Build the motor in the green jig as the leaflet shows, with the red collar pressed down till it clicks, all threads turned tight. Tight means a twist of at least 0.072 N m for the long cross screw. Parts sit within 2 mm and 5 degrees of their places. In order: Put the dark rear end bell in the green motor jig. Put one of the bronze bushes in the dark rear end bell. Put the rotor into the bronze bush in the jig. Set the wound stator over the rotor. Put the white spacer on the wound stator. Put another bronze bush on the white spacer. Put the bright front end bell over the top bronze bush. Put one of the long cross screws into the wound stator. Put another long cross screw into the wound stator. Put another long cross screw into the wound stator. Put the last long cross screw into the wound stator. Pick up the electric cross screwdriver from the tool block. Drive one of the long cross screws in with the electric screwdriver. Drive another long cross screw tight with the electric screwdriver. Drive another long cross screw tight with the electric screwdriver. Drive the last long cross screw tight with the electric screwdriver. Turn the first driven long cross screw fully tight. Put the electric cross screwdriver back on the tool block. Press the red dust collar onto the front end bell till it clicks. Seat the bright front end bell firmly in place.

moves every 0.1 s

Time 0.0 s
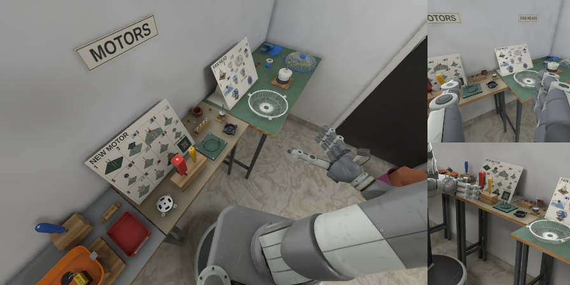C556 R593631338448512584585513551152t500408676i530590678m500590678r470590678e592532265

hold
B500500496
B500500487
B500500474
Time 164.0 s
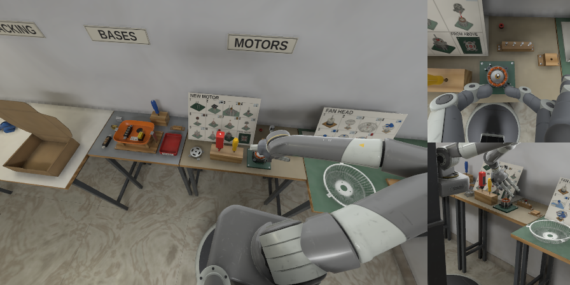C556 R569690365510590543598498481022t500476658i530624658m500521660r470621661e631580284

Ri500501499r500503497
Rr500504496
R500500500r500504496
hold
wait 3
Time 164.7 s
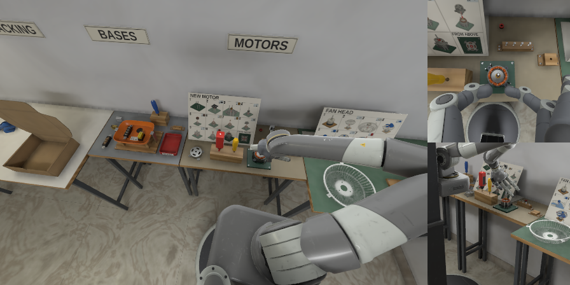C556 R569689365510590543598498481022t500476658i530624657m500521660r470621660e631579283

R494501498501501500500t500492500m500508500
R486502496501502500500t500485503m500517505
R475503493501504500500t500482511m500523517e491502524
R465504490501506500500t500475517m500521515e484502537
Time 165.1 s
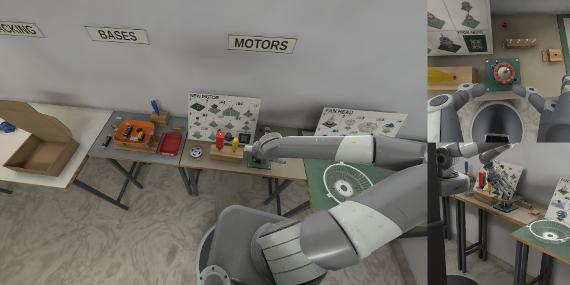C556 R561690363512589544597499477058t500461665i530624657m500542672r470621660e629580289

R455506487502507500500m500515510e473500550
R449507486502507499500m500508503e465506559
R449507485502507499500t500496502e458508560
R452506486502508499500e451503557
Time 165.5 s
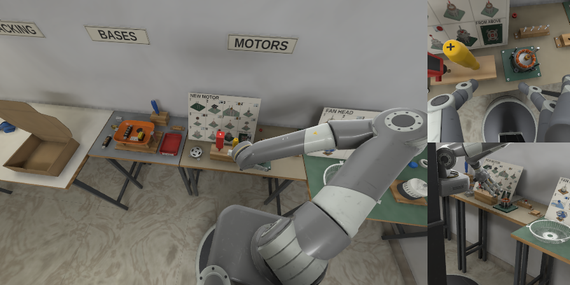C556 R542693357516588545595499467085t500444677i530624657m500553678r470621660e615582313

R455506488502507499500t500500499e444499551
R454506490502507500500e439498545
R453506495502508500500e436501540
R452507503502508499500e435505535
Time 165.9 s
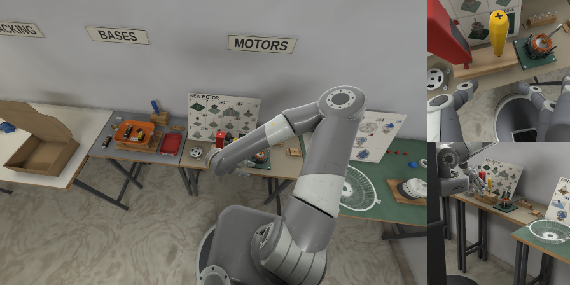C556 R519696354523586546589500455085t500444676i530624657m500553678r470621660e588582333

R452507513501508499500e438506527
R452506522501508499500e443507520
R453506527502507499500e448512516
R454507530502507499500e451515513
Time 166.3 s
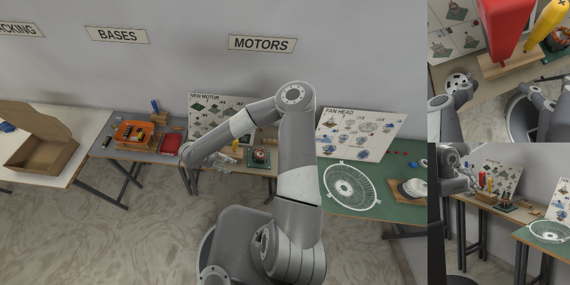C556 R499699364531584545583499445085t500444676i530624657m500553678r470621660e562585343

R455507530502508500500e454517510
R455507530503508500500e454518507
R459508527503507499500e456518504
R465510523502506499500e462519502
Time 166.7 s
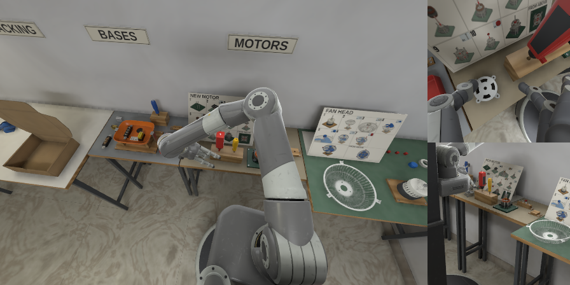C556 R480702377538582543576499435085t500444676i530624657m500553678r470621660e540593347

R475511517502504500500e473517501
R486510511502503500500
R494507505
hold
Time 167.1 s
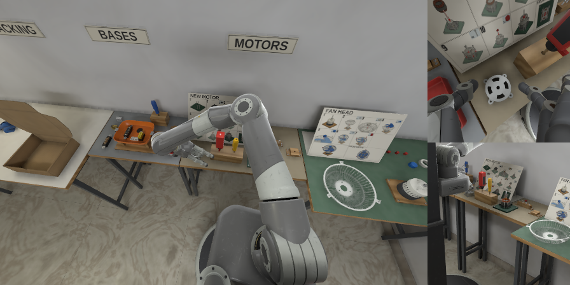C556 R474706381541581543573500431085t500444676i530624657m500553678r470621660e531599347

hold
hold
hold
hold
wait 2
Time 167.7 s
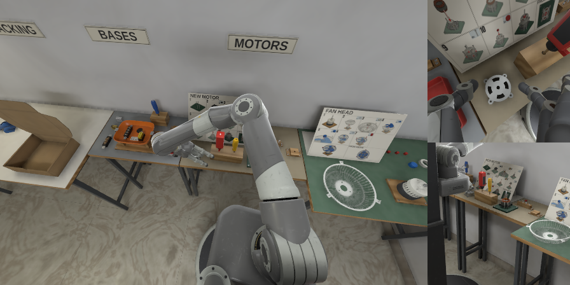C556 R474706381540581543573500432085t500444676i530624657m500553678r470621660e531599347

R500500500500502500500
R500500500500505500500
R499500501500508500500
R499500501500511500500
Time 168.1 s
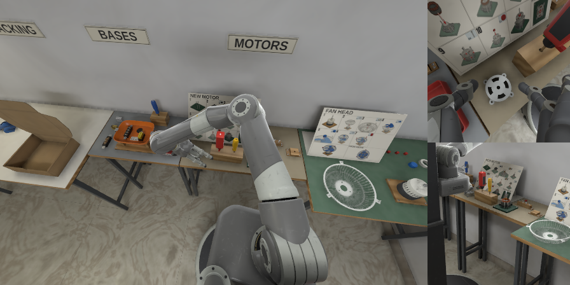C556 R474706381544581539566500425085t500444676i530624657m500553678r470621660e528599347

R500500501500515500500e486505498
R499500501500517500500
R499501501500517500500
R499500501500517500500
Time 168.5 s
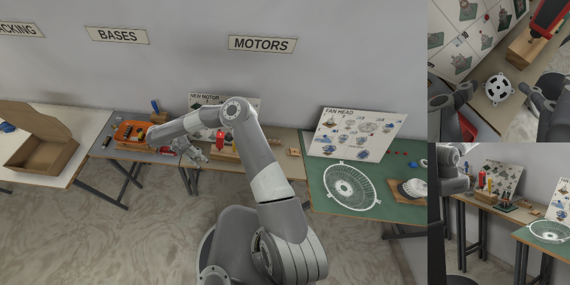C556 R474706381552581527545500411085t500444676i530624657m500553678r470621660e522601345

R500500501500517500500
R500500502500517500500
R500500502500517500500e489509498
R499500502500517501500
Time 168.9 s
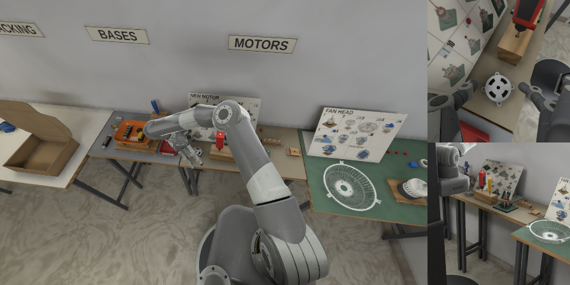C556 R474706381557581512520500402085t500444676i530624657m500553678r470621660e516603344

R500501502499517500500
R500500501499517500500
R499500501500515500500
R501500502501513500500
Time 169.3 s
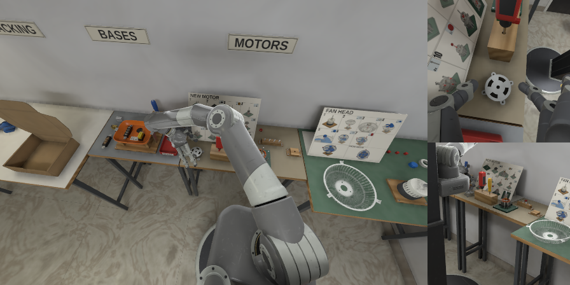C556 R473706382558581497496500400085t500444676i530624657m500553678r470621660e512606343

R501500501500509500500
R500500500500505500500
hold
R501500500500501500500
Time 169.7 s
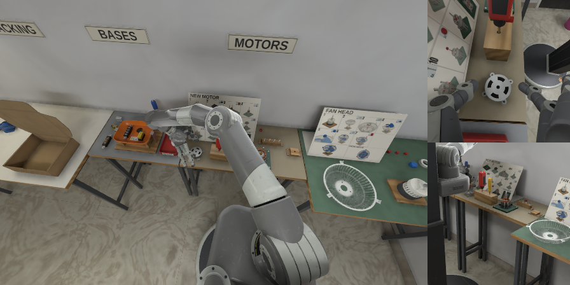C556 R473707382558581493488500401085t500444676i530624657m500553678r470621660e510607342

hold
hold
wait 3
R500503500
R500506500
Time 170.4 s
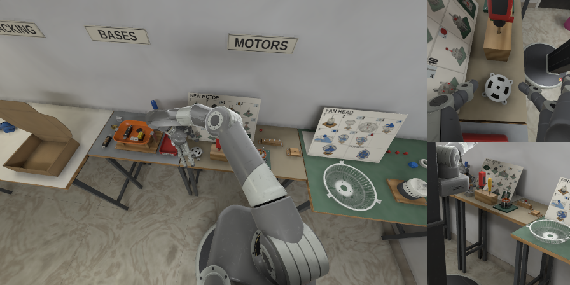C556 R473707382558581493488500401085t500444676i530624657m500553678r470621660e510607342

R500512499
R500516499
R500518500e498516501
R500518500500499500500
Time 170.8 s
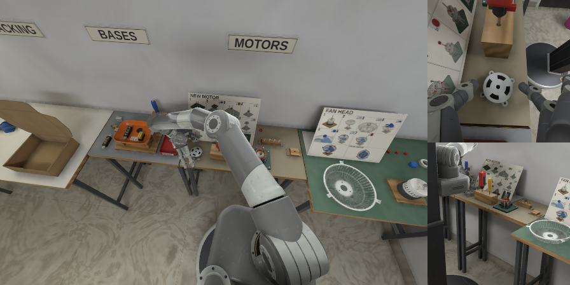C556 R473714382558581493488500401085t500444676i530624657m500553678r470621660e509613342

R500515500
R500510500
R500506499
R500503500500500500500
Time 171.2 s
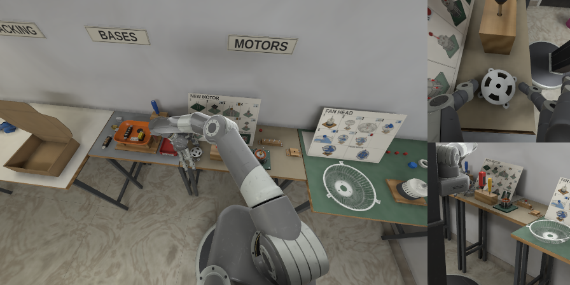C556 R473720382558581493489500401085t500444676i530624657m500553678r470621660e508617342

R500501500
hold
hold
hold
Rt500505500m500495500r500504497
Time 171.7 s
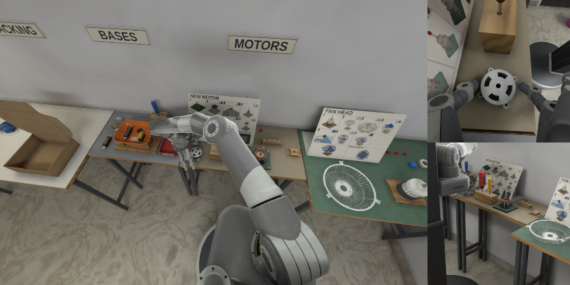C556 R473720382558581493489500401085t500444676i530624657m500553678r470621660e508617342

hold
Rt500505500m500495500
Rt500505499m500495497
Rt500505498m500495496
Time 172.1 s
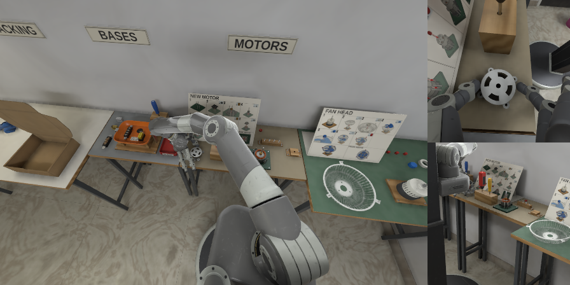C556 R473720382558581493489500401074t500449676i530624657m500547677r470625657e508617342

Rt500505496m500494493
Rt500506493m500495493
Rt500503501i500499501m500497501r500499501
Rt500506502i500495505m500492503r500495504
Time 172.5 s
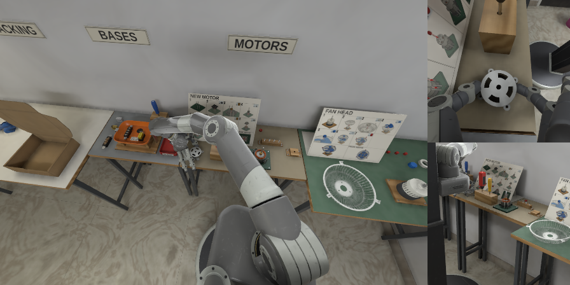C556 R473720382558581493489500401068t500453671i530624657m500544671r470625657e508617342

Rt500509502i500493506m500485501r500493506
Ri500493506r500492506
Rt500510498i500492506m500486497r500492506
R500498500i500492506r500492506
